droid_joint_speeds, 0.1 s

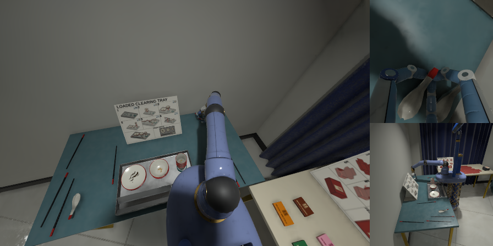R joints 16 81 -19 40 40 72 -36, 648 -152 796, 0 35 -94, 100 -1 -1, 9, tips 0 -19 133, 8 4 133, -8 5 133. Torso joints 583. Base. Camera 14 134 1601, 61 -14 -78, -23 -97 0

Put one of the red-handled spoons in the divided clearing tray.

[0.00, 0.00, 0.00, 0.00, 0.00, 0.00, 0.00, 0.98, 0.000, 0.014, -0.005, 0.000, 0.000, 0.000, 0.000, 0.000, 0.000, 0.000, 0.000, 0.000, 0.00]
